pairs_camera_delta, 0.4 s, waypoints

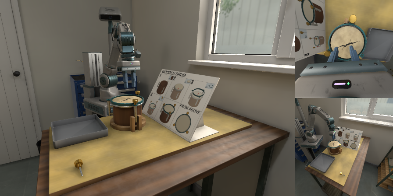R -89 -66 862, 5 98 17, -74 15 -66, 36. Base. Camera 1252, 0 -96 -27

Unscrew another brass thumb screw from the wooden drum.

position x=+35 y=+1 z=+74 rotation rx=+5.3 ry=-3.4 rz=+2.1 | base forward=+0 left=+0 turn_left=+0.0
